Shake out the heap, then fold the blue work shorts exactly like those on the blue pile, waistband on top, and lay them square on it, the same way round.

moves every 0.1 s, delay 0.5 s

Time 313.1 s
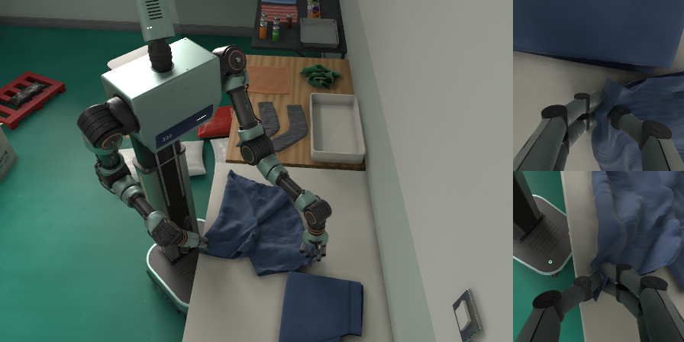C548 R453818447538586534592466482000t500496644i512509646m488509646e376758485 L557819436505599485400506507000t500512646i512499647m488499647e503748505

L505497501499500498500
R499498501 L505497502499500498500
R499497501 L505497502499500498500
L505497501499500498500
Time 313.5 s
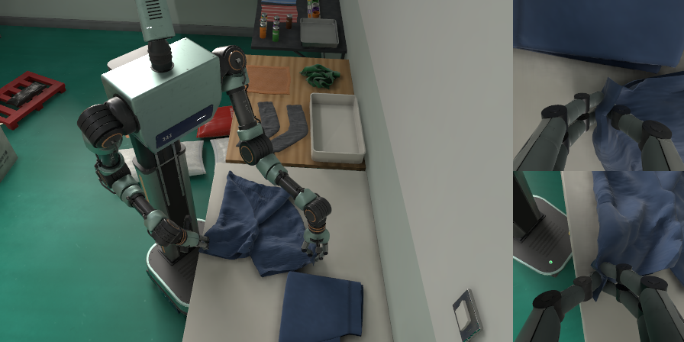C548 R452817448538586534592466482000t500496644i512509646m488509646e376758485 L559818437509598484401510507000t500512646i512499647m488499647e502749506

R499498500 L505497501499500498500
R499498500 L505497501499500498500
R499498500 L505497501
R499498501 L505497501499500499500
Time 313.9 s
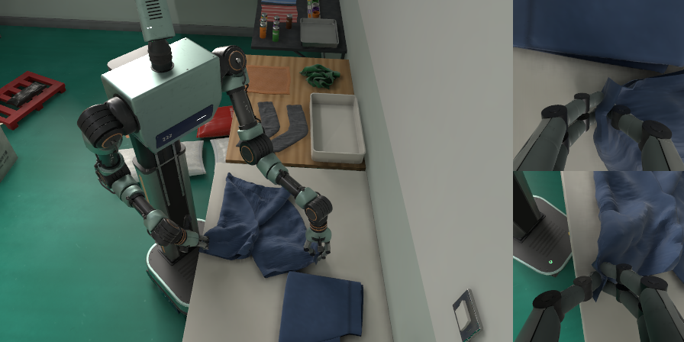C548 R452816447538586534592466482000t500496644i512509646m488509646e376758485 L561817437511598483401513506000t500512646i512499647m488499647e502749507

R499498501 L505498501499500498500
L505498501499499498500
R499498500 L505498501
L505497501499500498500
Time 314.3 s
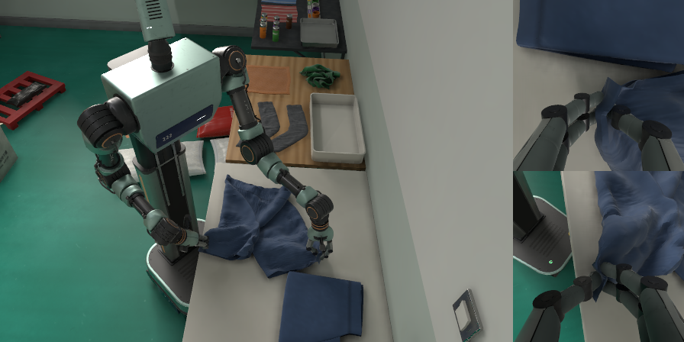C548 R452816447538586534592466482000t500496644i512509646m488509646e375758485 L563816437514597481401515506000t500512646i512499647m488499647e503750508

R499498500 L505498501
L505498501499500498500
R498498501 L506498501
L506498501499500499500
